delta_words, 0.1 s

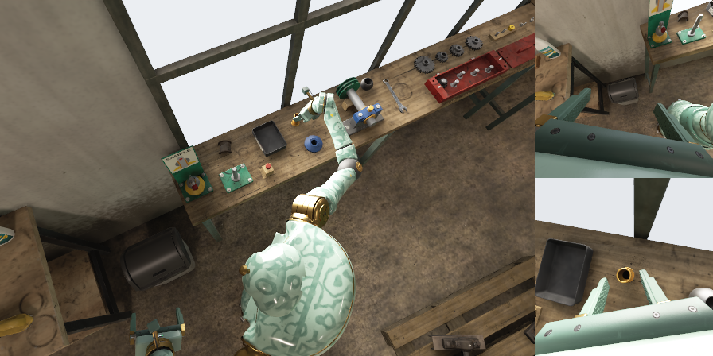R 203 1262 764, -36 89 27, 62 1 79, 54. L -281 996 -75, -34 74 57, 93 35 10, 110. Base. Camera 1355, 4 94 33, 100 -4 0

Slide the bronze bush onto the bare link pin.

R left 7 down 24 away 5 tipaway 0 L right 0
